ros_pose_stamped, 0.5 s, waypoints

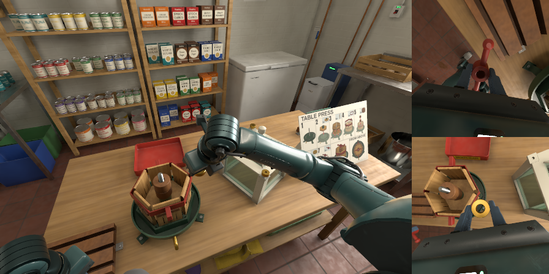R 444 -130 262, 44 10 -89, 24 -97 1, 38. L 307 216 107, 1 0 -100, 67 -74 0, 35. Base. Head -20 38. Camera 111 -29 649, 74 -27 -61, -34 -94 0
right_pose: {position: {x: 0.4445, y: -0.1299, z: 0.2618}, orientation: {x: -0.965, y: -0.118, z: -0.232, w: 0.023}}
right_gripper: {position: 0.0380}
left_pose: {position: {x: 0.3067, y: 0.2157, z: 0.1070}, orientation: {x: 0.933, y: 0.361, z: 0.004, w: 0.001}}
left_gripper: {position: 0.0355}
base: {forward: 0.0000, left: 0.0000, turn_left: 0.000}
head: {pan: -0.348, tilt: 0.662}

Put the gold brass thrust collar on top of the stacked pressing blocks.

right_pose: {position: {x: 0.4890, y: -0.0198, z: 0.2645}, orientation: {x: -0.955, y: -0.184, z: -0.230, w: 0.043}}
right_gripper: {position: 0.0275}
left_pose: {position: {x: 0.3067, y: 0.2158, z: 0.1082}, orientation: {x: 0.933, y: 0.361, z: 0.004, w: 0.001}}
left_gripper: {position: 0.0244}
base: {forward: 0.0000, left: 0.0001, turn_left: 0.000}
